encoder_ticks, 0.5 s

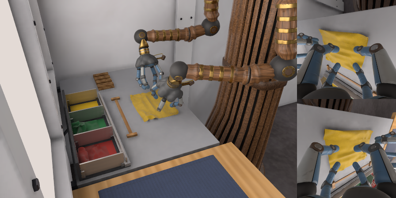R joints -9 -15 19 106 37 -97 -52, 420 -188 74, 0 53 -84, 70 60 38, 70, tips 0 -45 179, 44 0 179, 0 44 179, -44 0 179. L joints -55 -16 29 107 36 -78 -20, 418 -8 75, 0 -53 -85, -71 60 -37, 69, tips 0 44 179, 45 0 179, 0 -44 179, -45 0 179. Torso joints 604. Base. Camera 866 998 794, -29 -79 -54, -94 35 -2
1943,1883,2269,3254,2467,946,1451,70,0,-45,179,44,0,179,0,44,179,-44,0,179,1426,1862,2374,3260,2463,1165,1815,69,0,44,179,45,0,179,0,-44,179,-45,0,179,604,0,0,2048

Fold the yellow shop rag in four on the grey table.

1942,1881,2268,3251,2465,952,1450,70,0,-45,179,45,0,179,0,45,178,-45,0,179,1421,1861,2377,3255,2462,1173,1815,69,0,45,179,45,0,179,0,-45,179,-45,0,179,604,0,0,2048
